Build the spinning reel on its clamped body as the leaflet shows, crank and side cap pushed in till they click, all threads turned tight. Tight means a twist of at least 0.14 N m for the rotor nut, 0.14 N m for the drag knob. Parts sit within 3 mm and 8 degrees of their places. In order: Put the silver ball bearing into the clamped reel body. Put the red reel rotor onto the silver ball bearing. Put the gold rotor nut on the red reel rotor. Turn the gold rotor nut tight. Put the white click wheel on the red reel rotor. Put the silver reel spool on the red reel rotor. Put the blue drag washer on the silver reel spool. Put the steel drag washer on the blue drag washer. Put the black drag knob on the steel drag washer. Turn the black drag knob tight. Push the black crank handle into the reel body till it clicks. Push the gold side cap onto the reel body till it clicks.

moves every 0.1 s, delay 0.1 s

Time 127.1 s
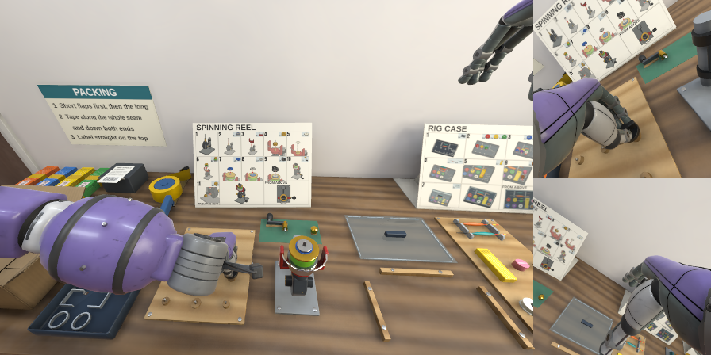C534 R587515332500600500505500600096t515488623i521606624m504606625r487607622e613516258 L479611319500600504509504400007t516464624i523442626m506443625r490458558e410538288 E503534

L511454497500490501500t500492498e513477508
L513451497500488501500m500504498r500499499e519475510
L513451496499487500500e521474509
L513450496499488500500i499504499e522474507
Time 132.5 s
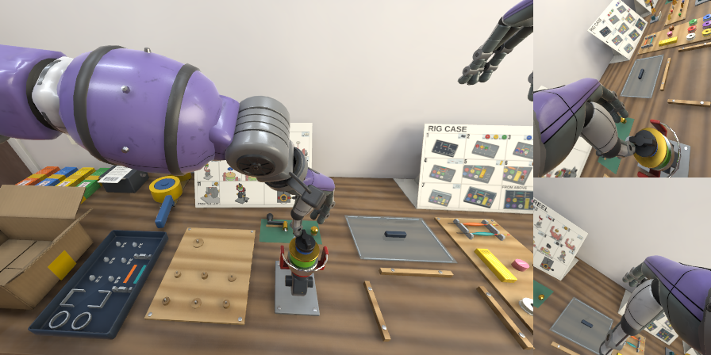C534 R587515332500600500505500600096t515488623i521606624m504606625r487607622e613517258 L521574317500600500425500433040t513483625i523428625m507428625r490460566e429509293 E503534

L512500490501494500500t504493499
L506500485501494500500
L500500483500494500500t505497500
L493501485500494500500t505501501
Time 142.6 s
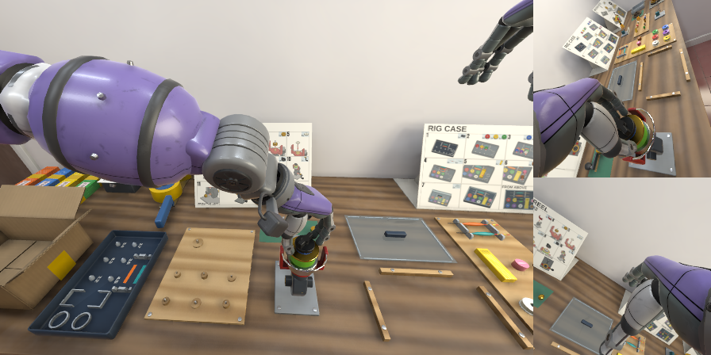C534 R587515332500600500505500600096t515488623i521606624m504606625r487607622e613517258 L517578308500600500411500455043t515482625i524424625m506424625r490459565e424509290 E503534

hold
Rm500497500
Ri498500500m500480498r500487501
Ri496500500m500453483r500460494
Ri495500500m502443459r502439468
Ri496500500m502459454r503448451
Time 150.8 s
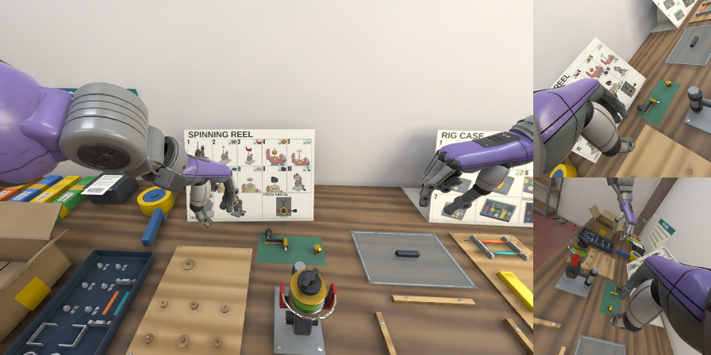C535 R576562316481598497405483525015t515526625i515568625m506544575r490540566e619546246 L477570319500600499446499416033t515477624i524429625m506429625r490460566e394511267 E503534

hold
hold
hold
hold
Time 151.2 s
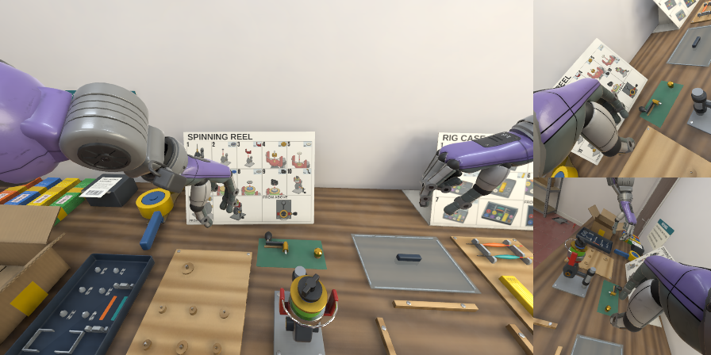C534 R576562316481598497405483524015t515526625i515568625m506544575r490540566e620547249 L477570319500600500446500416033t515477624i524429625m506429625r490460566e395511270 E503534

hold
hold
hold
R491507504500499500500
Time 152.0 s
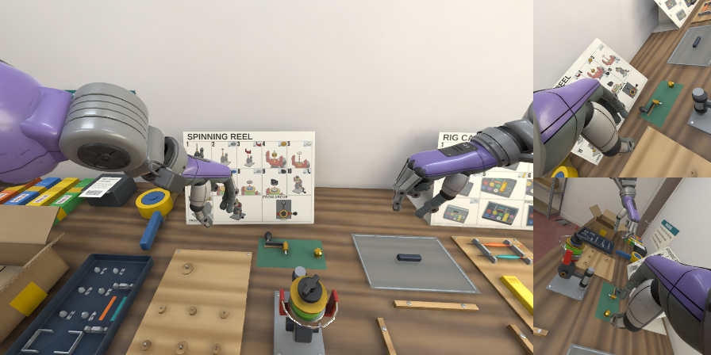C534 R565569321481598496404482520015t515526625i515568625m506544575r490540566e617550253 L477570319500600500446500416033t515477624i524429625m506429625r490460566e395511270 E503534

R452535521501495501500
R452535521501495502500t500499500i500501500e474517527
R451536522501494502500t500499500
R452534522501495501500
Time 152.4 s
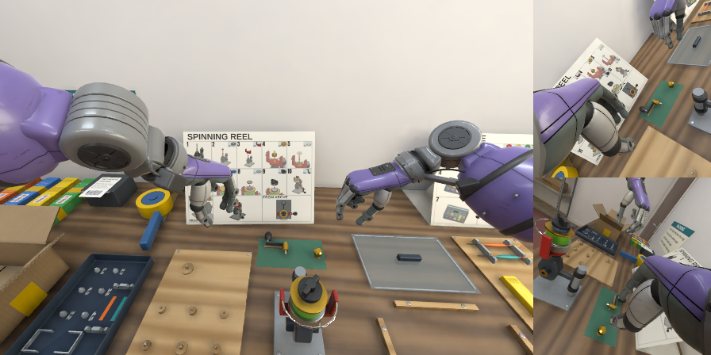C534 R544585330479598495403479512016t515525625i515569625m506544575r490540566e606559266 L477570319500600500446500416033t515477624i524429625m506429625r490460566e395511270 E503534

R453534521501495501500
R457536518501496501500
R464536515501497501500t500501500i499500500
R472534511
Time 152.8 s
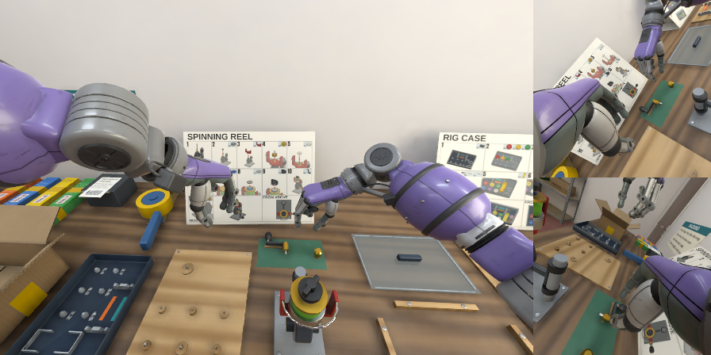C534 R524600338478597494403478505017t515524625i516569625m506544575r490540566e590566277 L477570319500600500446500416033t515477624i524429625m506429625r490460566e395511270 E503534

R480529508t500502500i500499500
R484527506t500501500i500499500
R488521504
R493513502
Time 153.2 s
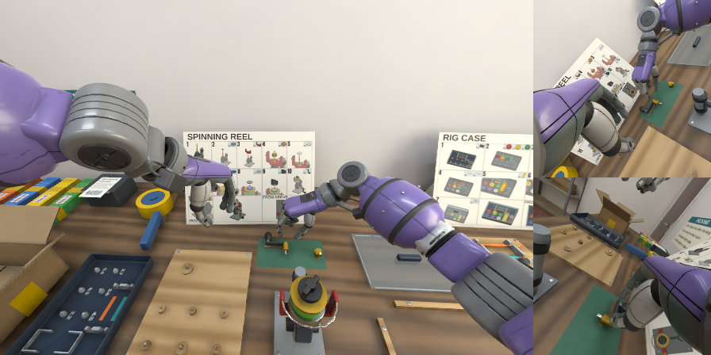C534 R515613342477597494403477504015t515526625i515568626m506544574r490540566e580572280 L477570319500600500446500416033t515477624i524429625m506429625r490460566e395511270 E503534

R498504501
hold
hold
R500508501500499500500
R500518502e495502502
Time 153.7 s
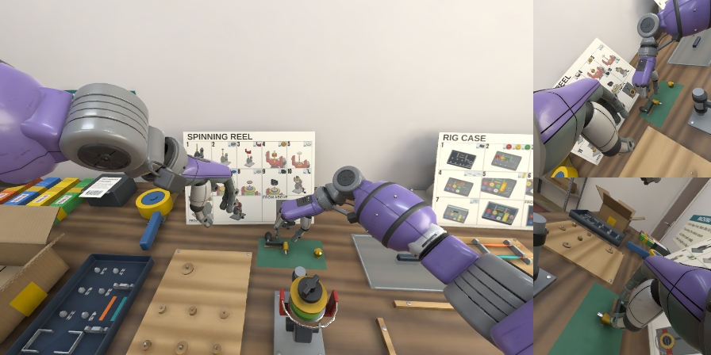C534 R514615342477597494403477504015t515526625i515568626m506544574r490540566e577573280 L477570319500600500446500416033t515477624i524429625m506429625r490460566e395511270 E503534

R500520501500499500500e494503501
R500517501
R500513500
R500510500
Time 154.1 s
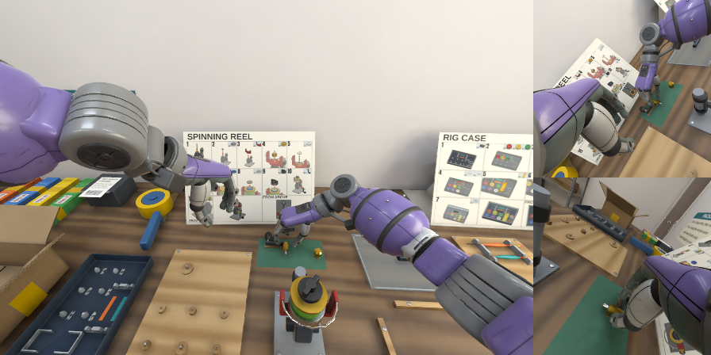C534 R514623343477597494403477503015t515526625i515568626m506544574r490540566e575574281 L477570319500600500446500416033t515477624i524429625m506429625r490460566e395511269 E503534

R500506500
hold
Rt500503500i500497500
Rt500508500i501491500
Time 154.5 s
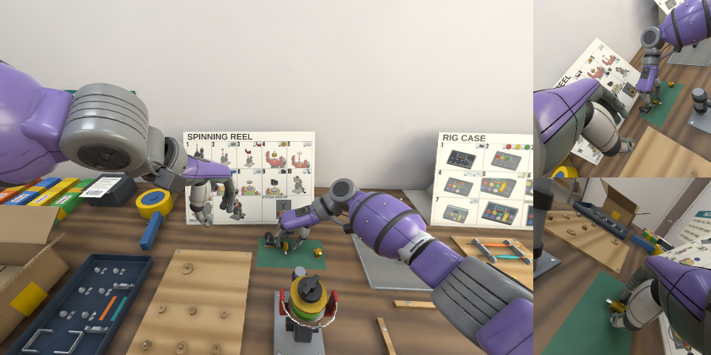C534 R514625343477597494403477503015t515526624i515568626m506544574r490540566e574575281 L477570319500600500446500416033t515477624i524429625m506429625r490460566e395511270 E503534

Rt500502499i500497499
R499502499t500509498i501492498m500500498r500500499
Rt501515496i502487496m500500497r500500497
Rt501518495i502484495m500500497
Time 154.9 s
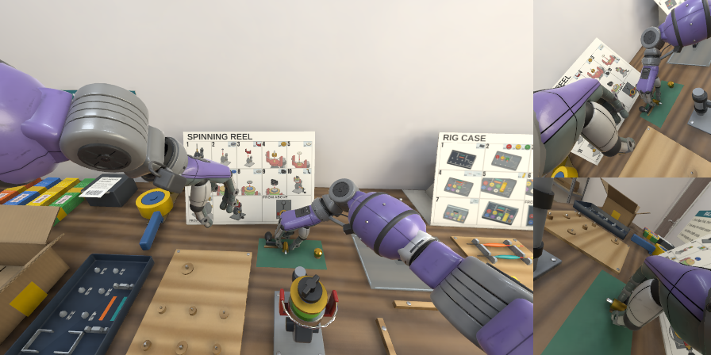C534 R514625343478597494403478503004t516533623i516560624m506544573r490540565e574575281 L477570319500600500446500416033t515477624i524429625m506429625r490460566e395511269 E503534

Rm500500497r500500497
Ri502486495m500500497r500500497
Rm500500497
Rm500500497r500500497
Rm500500497r500500497
hold
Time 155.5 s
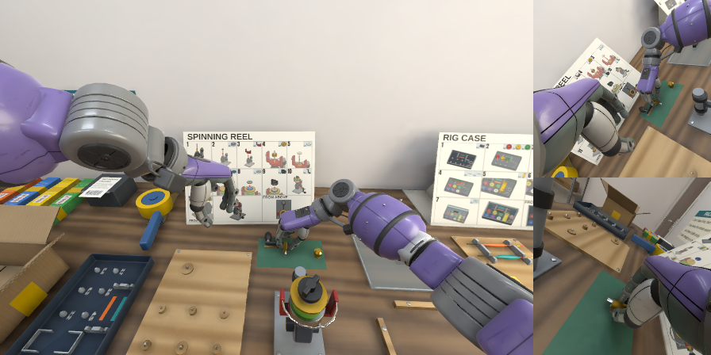C534 R514625343477597494403477503003t515534624i516559625m506544568r490541561e574575281 L477570319500600500446500416033t515477624i524429625m506429625r490460566e395511269 E503534

Rm500500497r500501497
R500499500
R500494500
R500486500m500501498r500501499
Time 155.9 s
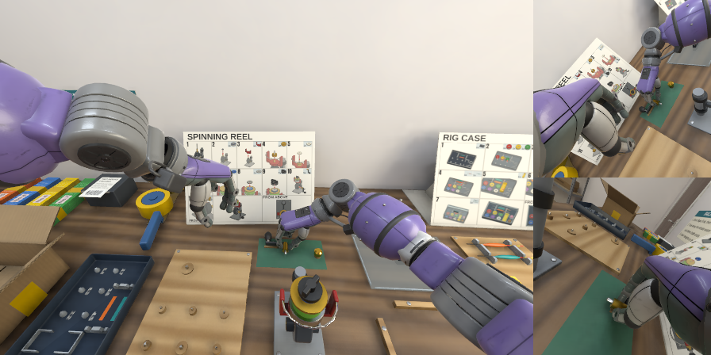C534 R514625342477597494403477503003t515534624i516559625m506544565r490541557e574575281 L477570319500600500446500416033t515477624i524429625m506429625r490460566e395511269 E503534

R502477499498502498500
R506470496495505496500
R513472492490509491500
R518476487485514486500
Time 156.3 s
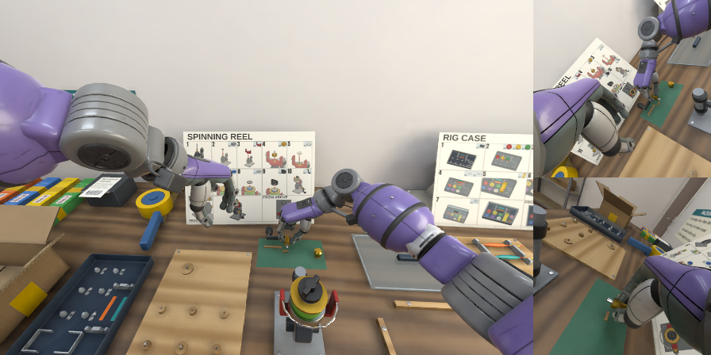C534 R515616342480598491402481507003t515534624i516559625m507545563r490542556e578572281 L477570319500600500446500416033t515477624i524429625m506429625r490460566e395511269 E503534

R520480486483517484500
R522480485482517484500e516478502
R522482484482517484500e513478502
R521484484482517484500
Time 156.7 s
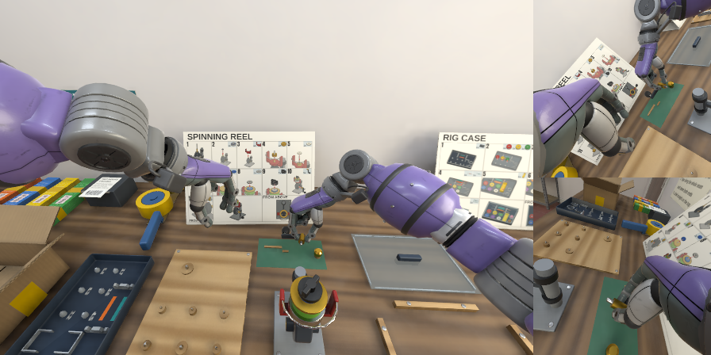C534 R525606335498596471405507531003t515534624i516559625m507545563r490542556e586564281 L477570319500600500446500416033t515477624i524429625m506429625r490460566e395511269 E503534

R518488482482517484500
R515494480482517484500
R513498477482517484500
R511501475482517484500
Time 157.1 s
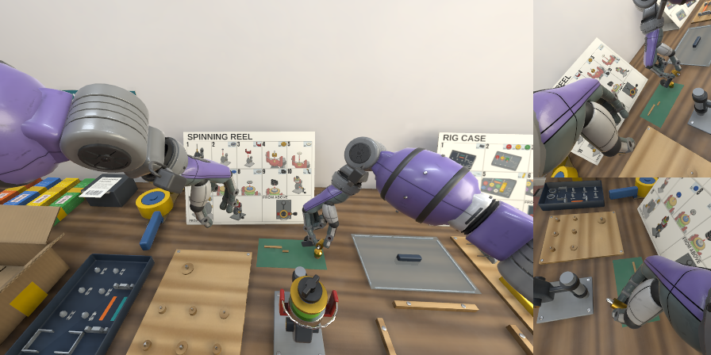C534 R534601324510581442425544549003t515534624i516559625m507545563r490542556e590557281 L477570319500600500446500416033t515477624i524429625m506429625r490460566e395511270 E503534

R510504474482517483500
R510506473482517484500
R510506472482517484500
R509507472482516484500
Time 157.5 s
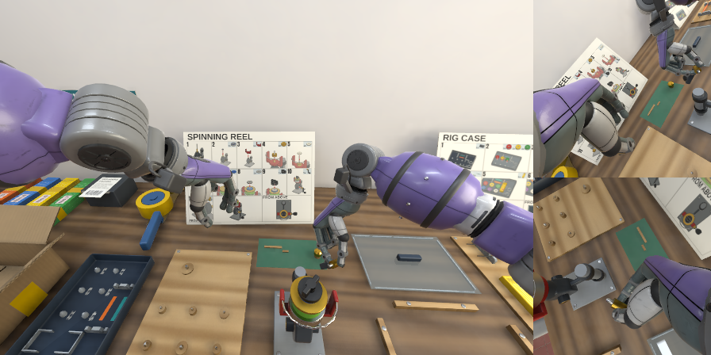C534 R538602313509562422449570550003t515534624i516559625m507545563r490542556e591557280 L477570319500600500446500416033t515477624i524429625m506429625r490460566e395511270 E503534

R504509472483516484500e503501498
R498511470483516484500e503496500
R490513470483516484500e499501501
R483515471484515486500e494509501
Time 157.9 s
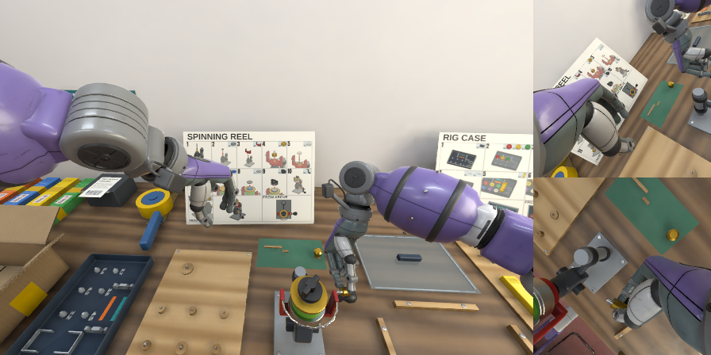C534 R540605300500538408480591537003t515534624i516559625m507545563r490542556e593557279 L477570319500600500446500416033t515477624i524429625m506429625r490460566e395511269 E503534

R482514477489510491500
R484510484495506495500
R490505493498502498500
hold
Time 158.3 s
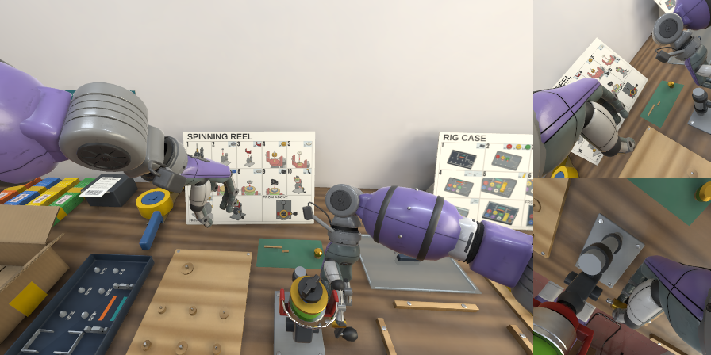C534 R532609289490523403500597523003t515534624i516559625m507545563r490542556e591561279 L477570319500600500446500416033t515477624i524429625m506429625r490460566e395511269 E503534

hold
hold
R498500500500501498500
R495500499500501496500
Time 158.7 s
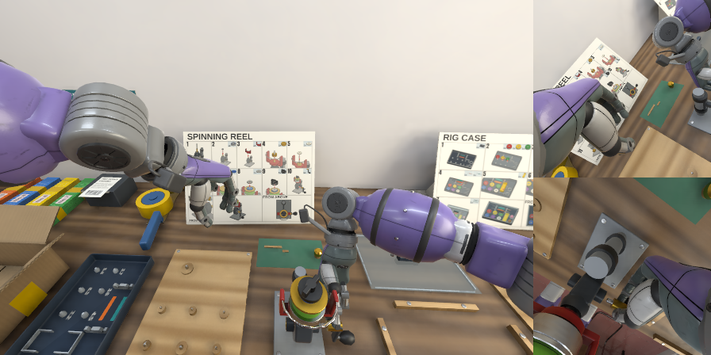C534 R531610289489522403500598522003t515534624i516559625m507545563r490542556e590561279 L477570319500600500446500416033t515477624i524429625m506429625r490460566e395511269 E503534

R493500500
R493500500500500499500t503514496r500501500
R496500500
hold
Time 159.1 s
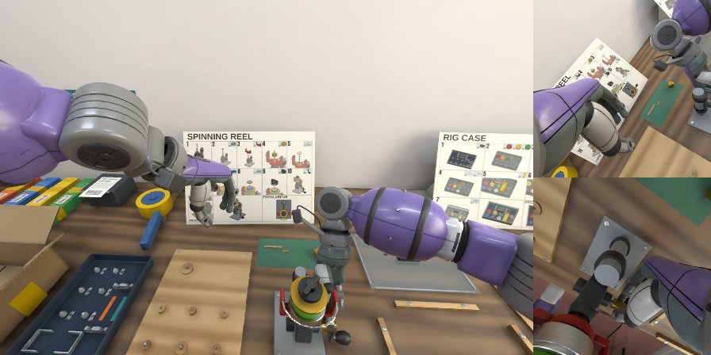C534 R529610289489522403504597522003t515534624i516559625m507545563r490543556e588561280 L477570319500600500446500416033t515477624i524429625m506429625r490460566e395511269 E503534

hold
Rt503519493i503481493
Rt505533484i507468483m500500501r500499501
Rt506542475i509460474
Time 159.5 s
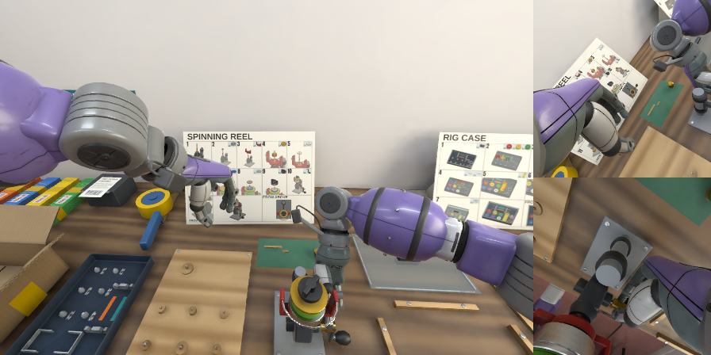C534 R528610289489522403504597522003t516534624i516559625m507545563r490543556e588561280 L477570319500600500446500416033t515477624i524429625m506429625r490460566e395511269 E503534

R500501500500502505500t507542474i510460473m499500500
R500501500501503510500t507543474i510459472m500500499r500501499
R500500500501503512500t507542475i510458472
R500500500501504513500
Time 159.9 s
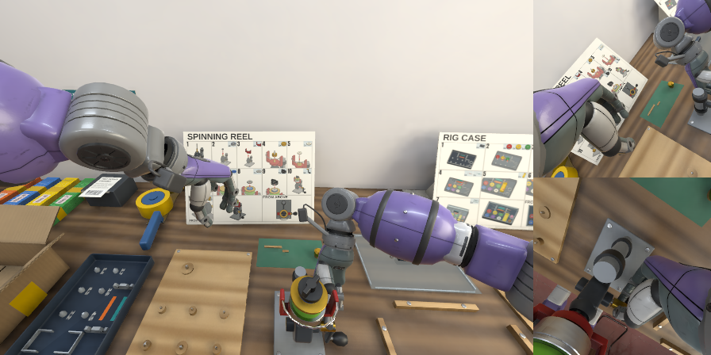C534 R528610289485522404495597523001t515537623i516560625m506545563r490543556e590562279 L477570319500600500446500416033t515477624i524429625m506429625r490460566e395511269 E503534

R499500500501504513500
R499500500501504512500
R497501501501503509500
R496501501501502506500
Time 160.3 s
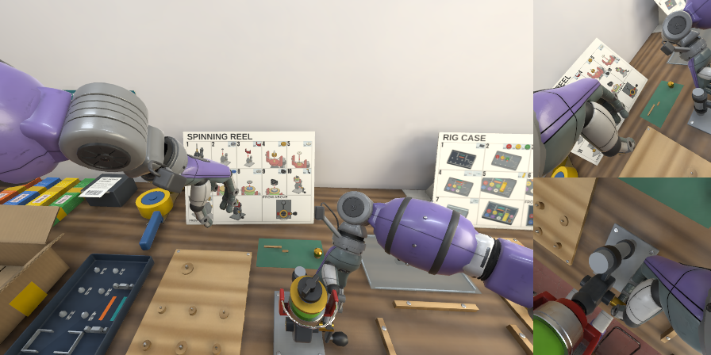C534 R528610289476520405479595525001t519536623i516560625m507545563r490543556e595565274 L477570319500600500446500416033t515477624i524429625m506429625r490460566e394511270 E503534

R494500501
R492500501
R490500501t502541475i510457471
R489500501t504542474i510458472
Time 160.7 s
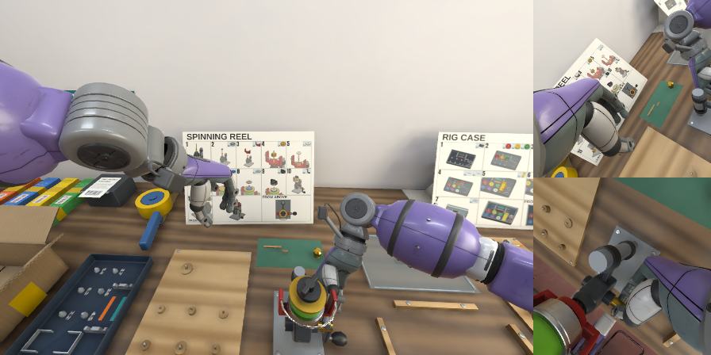C534 R527610289475520405477594526001t518536623i516560625m507545563r490543556e595565273 L477570319500600500446500416033t515477624i524429625m506429625r490460566e394511270 E503534

hold
hold
R491501500500500501500
hold
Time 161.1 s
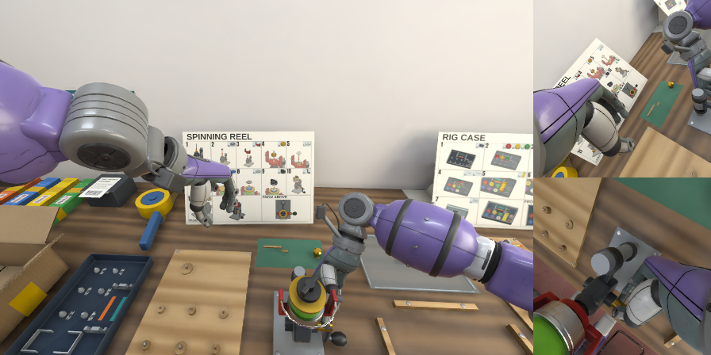C534 R526610289475520405477594526002t516535623i516559624m507545563r490543556e594566274 L477570319500600500446500416033t515477624i524429625m506429625r490460566e394511270 E503534

R493501500
R496500499
R499500499
R501501499
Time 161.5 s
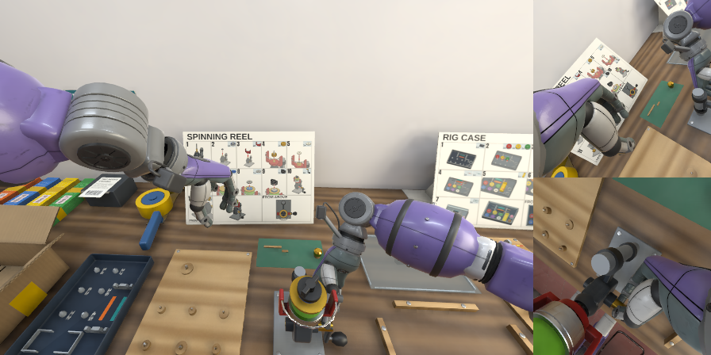C534 R527610289474520405477594526002t516535623i516559624m507545563r490543556e595566273 L477570319500600500446500416033t515477624i524429625m506429625r490460566e394511270 E503534

R503501499
R503501499
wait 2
R503500500t501524490i504477490
Rt499500500i500499500
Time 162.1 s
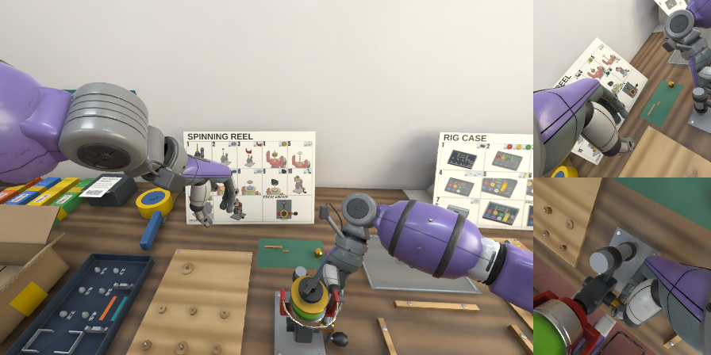C534 R528610289474520405476593526001t518535623i516559624m507545563r490543556e596566273 L477570319500600500446500416033t515477624i524429625m506429625r490460566e395511269 E503534

R503500501t499499500i499501500
Rt499499500i498501500
Rt499499499i499501499
R501500502t499498499i500502499
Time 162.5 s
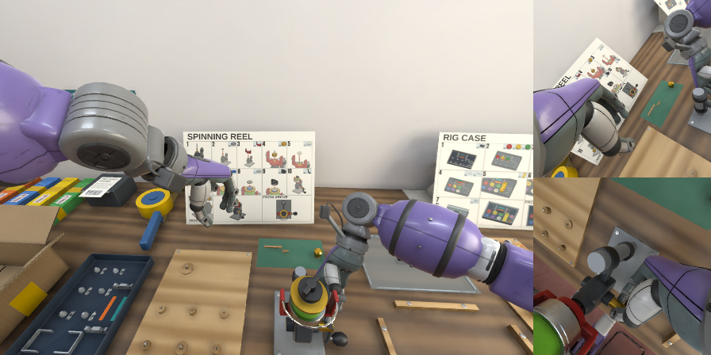C534 R528610289474519405476594526005t518533624i516561625m507545563r490543556e596566273 L477570319500600500446500416033t515477624i524429625m506429625r490460566e395511269 E503534

R505498510t498491500i500508500m500499504r500498504
R510494519502499500500t498492501i500507501r500497506 L501501501
R519486521508497501500t498495501i500504501m500499508r500497507e504484504 L509506505500500499500
R528477519515494501500m500499507r500499506 L519512511499500497500
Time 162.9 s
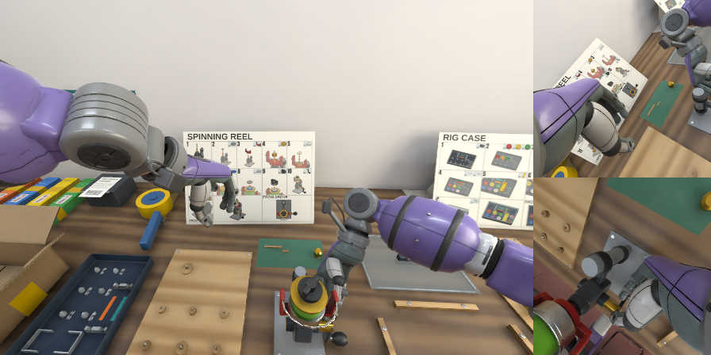C534 R531609294475520405476593526014t517527624i516568625m507544566r490541559e595565274 L477570319500600500446500416033t515477624i524429625m506429625r490460566e395511270 E503534

R539470518522491502500m500500506r500500504 L532520519498500496500
R545466518526489502500m500500502r500500503 L541526524498500494500
R549466516527488502500i499500500m500500502 L546529525498500493500e536515534
R549468513527488502500 L548531523498500493500e542517533
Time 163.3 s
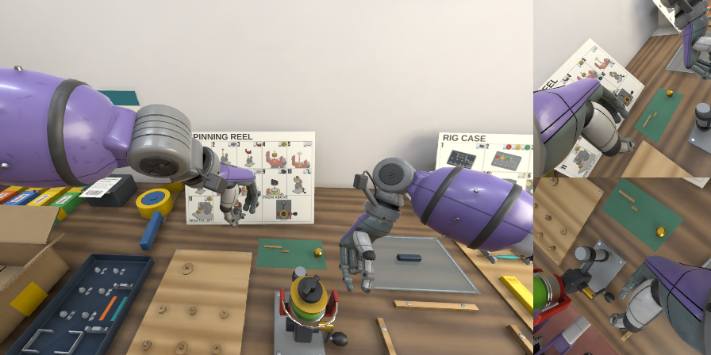C534 R547598302485548414469581550015t516525624i516568625m507543573r490540565e604554270 L490578327506600497446500416033t515477624i524429625m506429625r490460566e405514281 E503534

R546472510526489502500 L550531518499500493500e541521529
R544474508525489502500e515491482 L553533514498500493500e542527526
R534481506519491502500e517487473 L553533510498500493500e542530522
R523489504513495502500 L552533507499500493500e541532517
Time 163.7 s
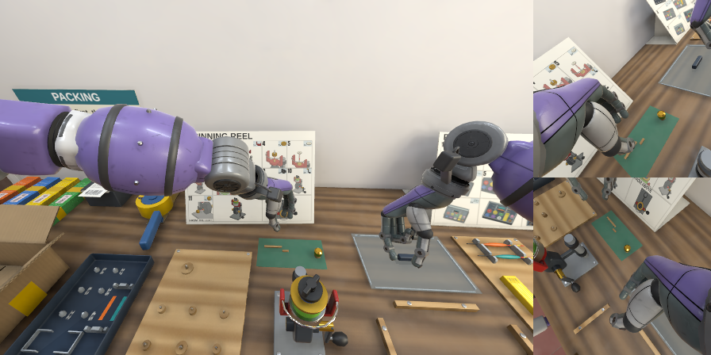C534 R568586308496578438456555571015t516525624i515568625m507543574r490540566e615547257 L512592335515599493446502416033t515477624i524429625m506429625r490460566e423522294 E503534

R512494502 L546535504499500494500e539534513
R503499500501499500500 L536533503499499495500e530531507
L523531502e522527504
R499500500 L511524501e512520501
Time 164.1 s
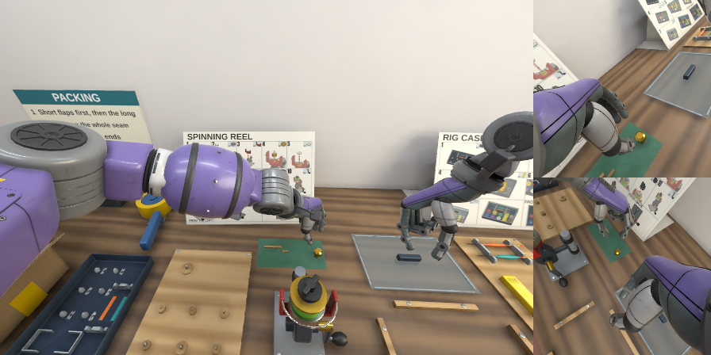C534 R574583310498585447451545575015t516525624i515568625m507543574r490540566e619544252 L534608337524597490447504416033t515477624i524429625m506429625r490460566e442538300 E503534

L505515499501500499500e505512500
Le501504500
hold
hold
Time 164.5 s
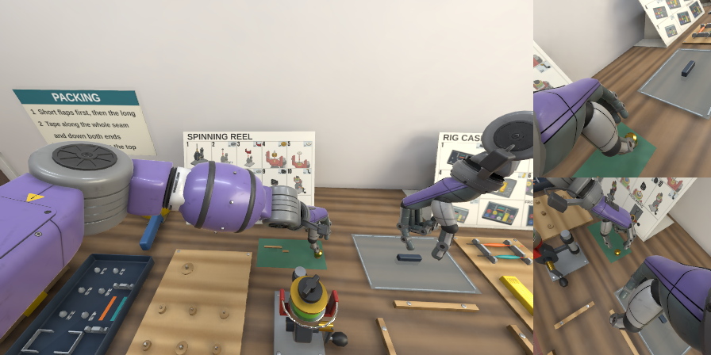C534 R574583309498585447451546575015t516525624i515568625m507543574r490540566e619543252 L536613337525596490447505416033t515477624i524429625m506429625r490460566e443541300 E503534

L499509501
L499518502
L500520501
L500517500
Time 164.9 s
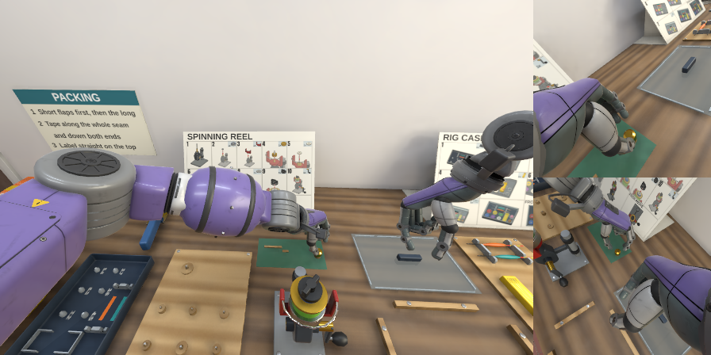C534 R574583309498585447451546575015t516525624i515568625m507543574r490540566e619543252 L535617337525596491447505416033t515477624i524429625m506429625r490460566e444544300 E503534

L500514500
L500510501
L500505500
hold
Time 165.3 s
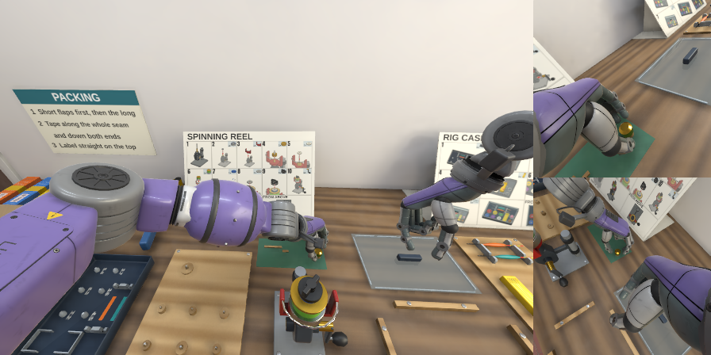C534 R574583309498585447451546575015t516525624i515568625m507543574r490540566e619543252 L535623337525596491447505416033t515477624i524429625m506429625r490460566e445548299 E503534

hold
Lt500498500i500503500m500502500
Lt500492500i500509500m500508500
Lt500489500i500512500m500512500
Lt500489500i500511500m500511500
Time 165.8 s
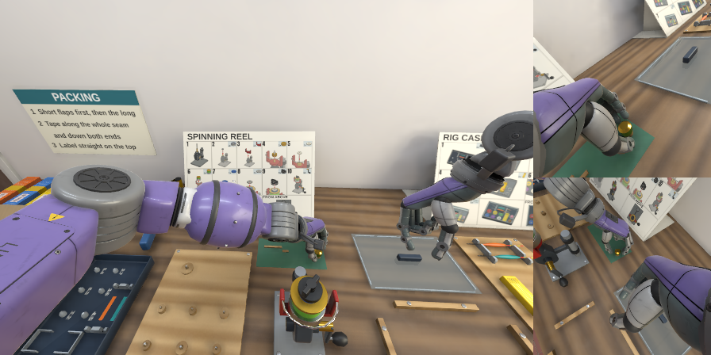C534 R574583309498585447451546575015t516525624i515568625m507543574r490540566e619543252 L535624337525596491447506416029t515475624i524432626m506431625r490460566e445549299 E503534

Lt500497500i500506500m500505500
Lt500498499i499503499m500501499
Lt501489496i498506497m500504497r500500498
Lt502481493i498509496m499507496r500500497
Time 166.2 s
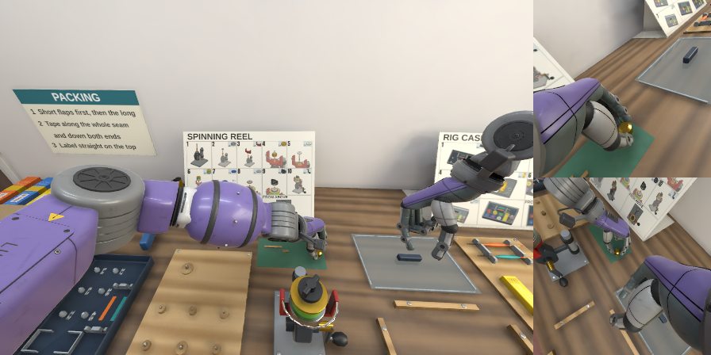C534 R574583309498585447451546575015t516525624i515568625m507543574r490540566e619543252 L535624337525596491447506416016t515471625i524439626m506439626r490460566e445549299 E503534

Lt502480493i498510496m499508496
Li499511497r500500497
Li498512496m500508497r500500497
hold
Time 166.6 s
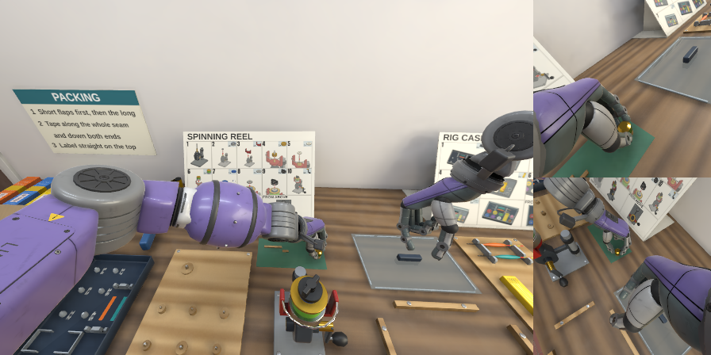C534 R574583309498585447451546575015t516525624i515568625m507543574r490540566e619543252 L535624337525596491447506416014t515468624i524439626m506440624r490460563e445549299 E503534

Lr500500497
L500499500
L500494500r500499497
L500487501
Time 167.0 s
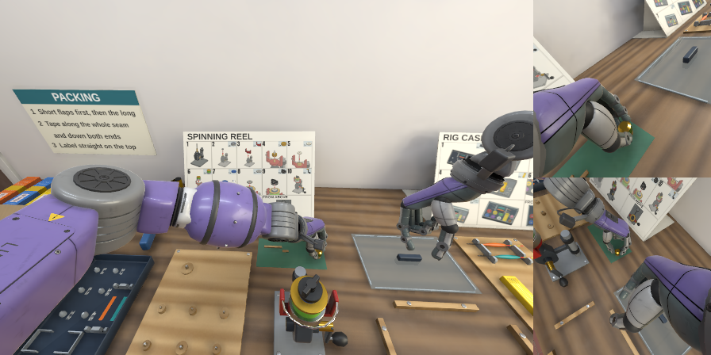C534 R574583309498585447451546575015t516525624i515568625m507543574r490540566e619543252 L535624337525596491447506416014t515468624i524439626m506440625r490460559e445549299 E503534

L500479500e498481502
L497472500499499500500r500499498
L488469499496496497500
L478469498492492493500
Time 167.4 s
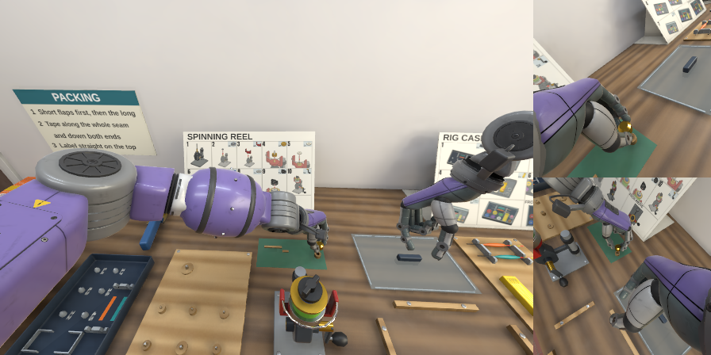C534 R574583310498585447451546575015t516525624i515568625m507543574r490540566e619543252 L535615337525596491447505415014t515468624i524439626m506440625r490459557e443542300 E503534

L464471497487488489500
L455473495483485486500e448489485
L452477492481483485500
L456481488480482485500
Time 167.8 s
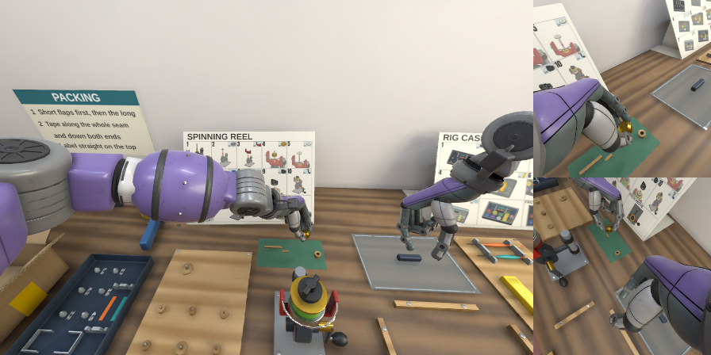C534 R574583309498585447451546575015t516525624i515568625m507543574r490540566e619543252 L521602335542589480463497407014t515468624i524439626m506440625r490458556e425537296 E503534

L464488483481483485500
L471495479481483485500
L476501474480482484500
L480504471481482484500e469514472
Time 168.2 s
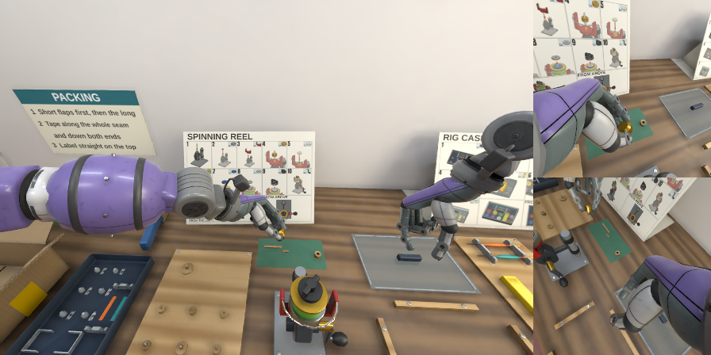C534 R574583309498585447451546575015t516525624i515568625m507543574r490540566e619543252 L506595328567569472485475404014t515468624i524439626m506440625r490458556e405539285 E503534

L483506470481483485500e473514472
L484507469481483485500e475516470
L484507468481482485500
L484507468481482485500
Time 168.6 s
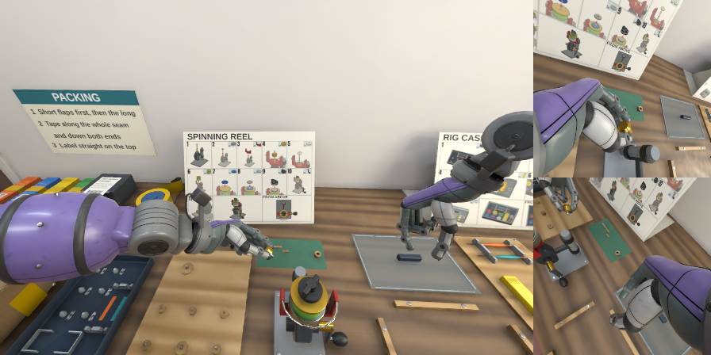C534 R574583309498585447451546575015t516525624i515568625m507543574r490540566e619543252 L499596315587543477502450413014t515468624i524439626m506440625r490458556e392545272 E503534

L487508468482482484500
L492510468482483484500
L498514467481482484500
L505516469482483485500
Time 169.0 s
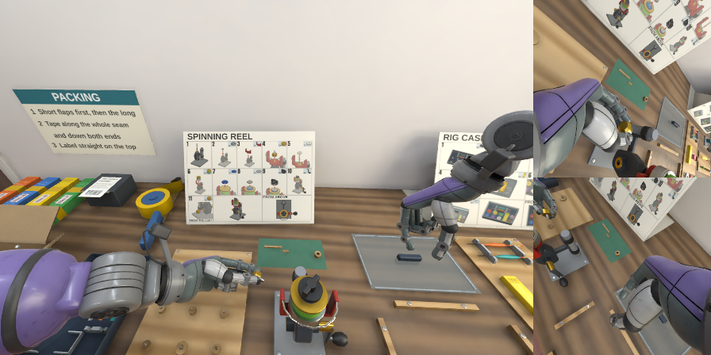C534 R574583309498585447451546575015t516525624i515568625m507543574r490540566e619543252 L494599302598517494509427432014t515468624i524439626m506440625r490458556e384554256 E503534

L509515475485487488500e503534475
L511514481488490491500e507539472
L510514484490491492500e510540468
L510514486492492493500e512536470
